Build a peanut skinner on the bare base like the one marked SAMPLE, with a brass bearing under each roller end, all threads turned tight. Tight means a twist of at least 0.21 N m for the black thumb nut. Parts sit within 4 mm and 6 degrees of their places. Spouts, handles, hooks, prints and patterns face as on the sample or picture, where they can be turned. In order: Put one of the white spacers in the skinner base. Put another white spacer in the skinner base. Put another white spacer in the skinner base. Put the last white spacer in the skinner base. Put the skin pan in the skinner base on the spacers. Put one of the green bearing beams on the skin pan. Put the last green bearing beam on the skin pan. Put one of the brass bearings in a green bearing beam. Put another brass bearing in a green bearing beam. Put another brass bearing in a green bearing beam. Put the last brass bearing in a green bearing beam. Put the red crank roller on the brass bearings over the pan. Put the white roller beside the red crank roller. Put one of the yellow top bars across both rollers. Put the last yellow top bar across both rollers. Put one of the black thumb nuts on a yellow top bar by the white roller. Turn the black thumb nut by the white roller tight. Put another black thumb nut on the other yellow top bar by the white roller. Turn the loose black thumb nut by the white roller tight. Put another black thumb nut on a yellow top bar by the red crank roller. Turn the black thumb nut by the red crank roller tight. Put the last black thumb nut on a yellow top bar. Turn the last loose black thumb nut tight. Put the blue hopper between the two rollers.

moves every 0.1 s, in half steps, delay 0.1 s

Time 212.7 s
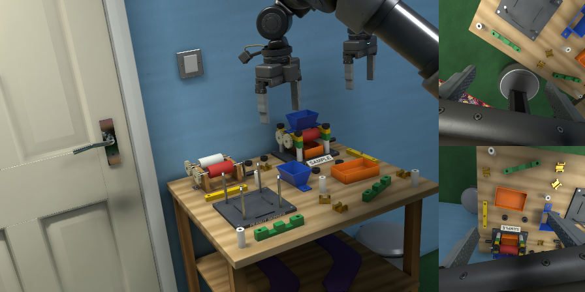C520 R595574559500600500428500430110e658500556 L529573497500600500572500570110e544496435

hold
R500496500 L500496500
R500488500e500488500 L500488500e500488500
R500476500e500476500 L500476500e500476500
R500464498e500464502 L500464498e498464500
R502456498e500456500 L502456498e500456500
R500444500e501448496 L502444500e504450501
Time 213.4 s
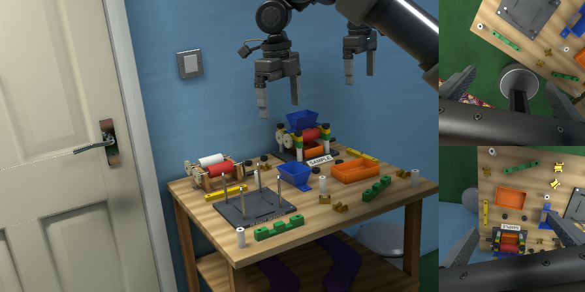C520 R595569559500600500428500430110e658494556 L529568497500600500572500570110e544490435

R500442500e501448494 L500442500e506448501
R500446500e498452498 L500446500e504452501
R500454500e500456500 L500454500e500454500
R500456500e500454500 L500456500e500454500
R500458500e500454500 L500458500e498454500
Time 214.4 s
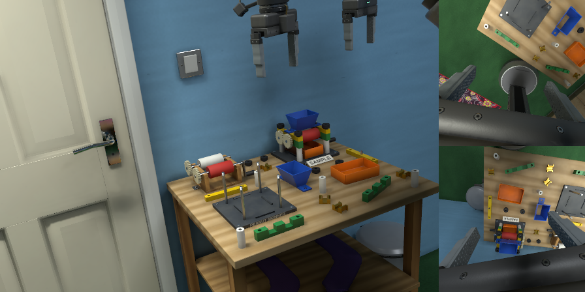C520 R595544559500600500428500430110e658470555 L529542497500600500572500570110e545466435

R500452498e500454500 L500454500e500454500
R500454498e502454500 L500454500e500454500
R502452500e500454500 L502452498e500454500
R502454500e500454500 L502454498e500454500
R500454500e500454500 L500456500e498454500
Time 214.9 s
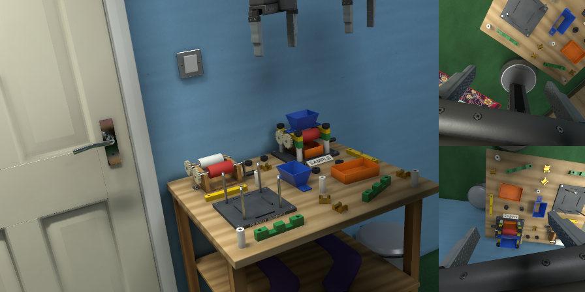C520 R595533559500600500428500430110e658459555 L529532497500600500572500570110e545455435

R500460500e499456504 L500460500e496456499
R500468500e501462506 L500468500e494460501
R500480500e501474506 L500478500e496474501
R500490500
hold
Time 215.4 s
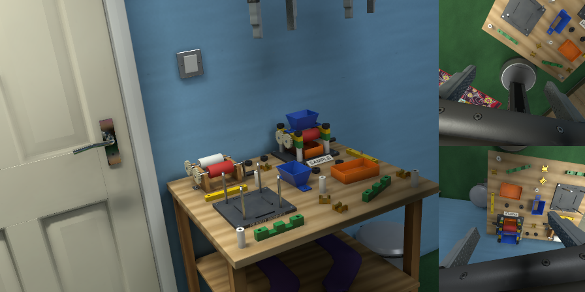C520 R595525559500600500428500430110e658451556 L529524497500600500572500570110e544447435

hold
hold
hold
B500500501
B500500506
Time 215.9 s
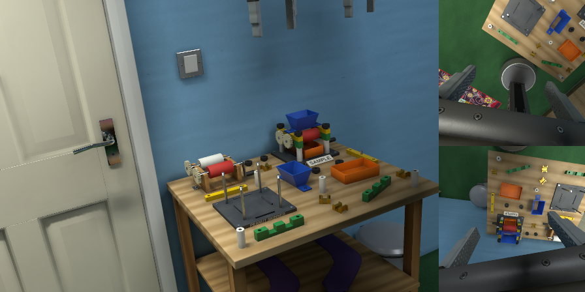C520 R595525559500600500428500430110e658451556 L529524497500600500572500570110e544447435

B500500515
B500500525
L497500495 B500500535
R495498495 B500500544
B500500553
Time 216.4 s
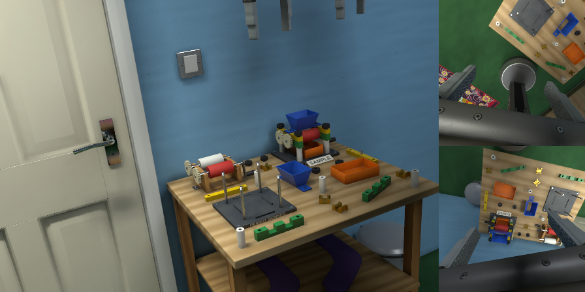C520 R583525551500600500436500423110e646451554 L524524483500600500564500577110e545447423

L499500496 B500500560
R500500498 B500500567
B500500572
L500498498 B500500576
B500500581
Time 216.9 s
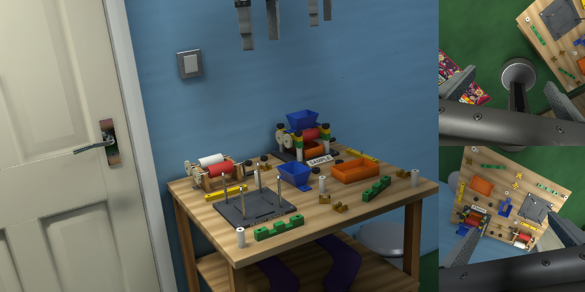C520 R557525527500600500457500410110e617451545 L517524446500600500543500590110e552447393

R501498496 L501498496 B500500582
B500500583
B500500582
B500500580
B500500576
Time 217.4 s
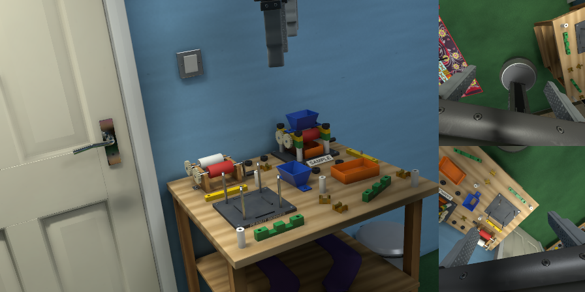C520 R534525486500600500489500401110e587451525 L522524396500600500511500599110e571447360

B500500572
B500500567
B500500561
B500500552
R501500504 L499500504 B500500544
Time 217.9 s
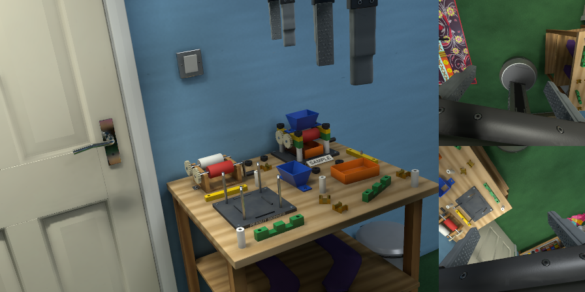C520 R527525457500600500510500400110e568451504 L534524367500600500490500600110e592447340

B500500536
B500500526
R499500504 L499498504 B500500515
R499500504 L499498506 B501500506
B506500501
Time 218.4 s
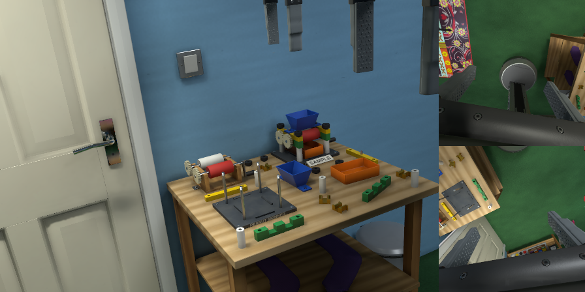C520 R526525445500600500518500402110e563451496 L540524356500600500482500598110e600447334

R499500504 L499500504 B516500499
B527500499
B537500500
B546500501
B553500501
